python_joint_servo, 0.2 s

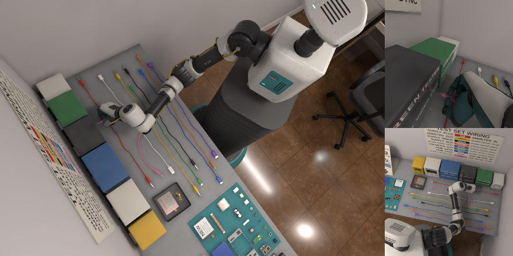R joints 13 27 85 -16 -88 117, 451 -539 36, 39 -16 -91, -38 -92 0, 0, tips 18 35 107, 19 55 108, 7 45 62, -10 43 56, -22 41 51. Torso joints 335. Base. Camera 661 -189 1118, -35 1 -94, -48 86 18
arm.servo_j([0.227, 0.474, 1.485, -0.286, -1.538, 2.042])
arm.gripper.move(0.000)
arm.move_thumb(0.018, 0.035, 0.107)
arm.move_index(0.019, 0.055, 0.108)
arm.move_middle(0.007, 0.045, 0.062)
arm.move_ring(-0.010, 0.043, 0.056)
arm.move_little(-0.022, 0.041, 0.051)
torso.move(0.335)
base.move(0.000, 0.000, 0.000)

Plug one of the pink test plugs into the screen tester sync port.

arm.servo_j([0.244, 0.471, 1.463, -0.290, -1.528, 2.038])
arm.move_thumb(0.019, 0.041, 0.104)
arm.move_index(0.020, 0.050, 0.105)
arm.move_middle(0.007, 0.044, 0.063)
arm.move_little(-0.021, 0.041, 0.051)
